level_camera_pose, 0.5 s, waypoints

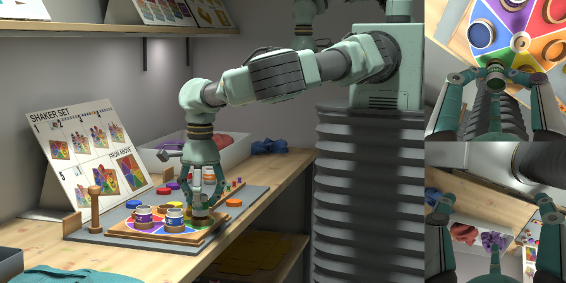R 302 141 2092, 0 100 0, -50 0 -87, 142, tips 0 -82 147, 71 41 147, -71 41 147. L -27 371 1387, 0 100 0, -80 0 60, 32, tips 0 25 145, 20 -11 145, -21 -12 146. Base. Camera 447, 0 16 99, 100 0 0
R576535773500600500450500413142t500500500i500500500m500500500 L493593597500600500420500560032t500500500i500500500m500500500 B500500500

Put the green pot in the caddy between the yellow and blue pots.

L493596597500600500420500560018t500487494i485510492m516511492
